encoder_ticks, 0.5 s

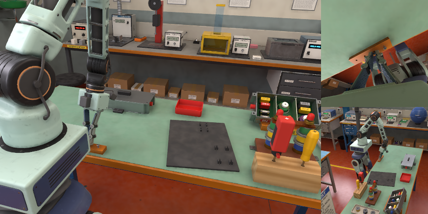R joints 19 37 19 134 -15 30 -152, 277 17 43, -32 8 -95, -26 -97 1, 10. Torso joints 445. Base. Camera -371 -411 555, 87 21 -45, 25 -97 3
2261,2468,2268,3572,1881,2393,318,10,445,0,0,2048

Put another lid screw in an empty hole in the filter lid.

2282,2420,2292,3573,1904,2438,316,0,445,0,0,2048
